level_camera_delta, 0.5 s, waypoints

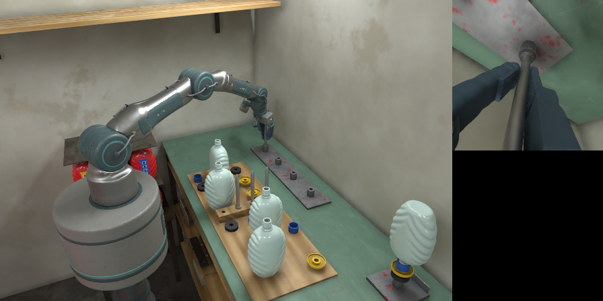R 159 774 1517, 19 96 19, -71 0 70, 13. Base. Camera 867, -2 49 87, 100 5 0

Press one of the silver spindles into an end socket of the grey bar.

R501500500500500500515 B500500500
